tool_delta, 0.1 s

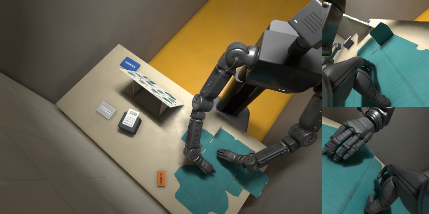R 225 1246 44, 21 96 -17, 75 -27 -60, 30, tips 13 10 91, 13 68 92, 5 37 63, -8 34 56, -18 33 50. L 348 1251 124, -3 100 1, 83 2 -56, 81, tips 14 9 103, 18 -89 104, 4 -90 105, -11 -90 102, -24 -88 86. Base. Camera 1264, -5 94 35, 100 6 0

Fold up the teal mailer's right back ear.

R498489451500500500499t501500500m500500501r500499500l500499500 L501501514497501499500t500497500i500500500m497496501l500500500 B500500500
